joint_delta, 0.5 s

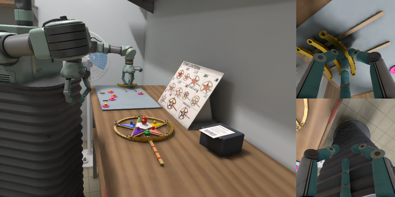R joints 99 20 -85 142 -113 107 61, 267 -60 149, 0 0 -100, -89 -46 0, 31, tips 0 -24 147, 20 12 146, -21 12 146. L joints 112 98 -118 69 -122 100 -121, 258 741 41, 0 0 -100, 47 -88 0, 5, tips 0 14 146, 7 -6 143, -6 -6 143. Torso joints 308. Base. Camera 698 -838 418, -17 94 -28, 98 19 6

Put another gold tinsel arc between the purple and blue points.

R500500499500499500500500i500500500m500500500 L526530572737389658530495t500490495i494506496m505506495 B500500500
